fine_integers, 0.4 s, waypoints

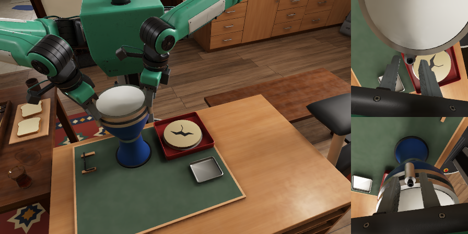R 544 -126 297, -12 18 -98, -81 -58 0, 30. L 526 49 297, -9 -18 -98, -91 41 0, 30. Base. Camera 1113 7 753, -72 14 -68, 23 97 -4
54399,-12603,29655,-26929,13803,2896,2976,52605,4851,29722,16148,-24862,1606,2976,0,0,0

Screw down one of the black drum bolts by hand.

54479,-12897,29976,-27061,13086,2834,2976,52554,4777,29914,16440,-24838,1484,2976,13,-11,0
